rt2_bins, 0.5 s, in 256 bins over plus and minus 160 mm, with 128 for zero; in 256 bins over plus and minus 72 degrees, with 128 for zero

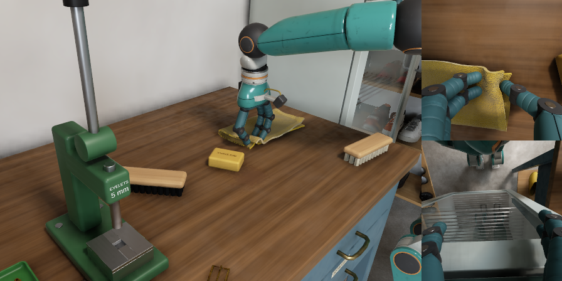R 302 39 1163, 0 0 -100, 0 100 0, 126, tips 0 -75 146, 12 74 147, -12 74 147. L 408 578 900, 1 -9 -100, 2 100 -9, 25, tips 0 21 144, 12 -22 145, -12 -21 146. Camera -63 1201 1293, 62 -63 -46, -70 -71 3

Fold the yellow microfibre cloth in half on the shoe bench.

0 128 128 128 128 128 128 0 128 128 128 128 128 128 128 128 128 128 123 128 128 128 128 255 128 117 124 128 140 125 128 139 125
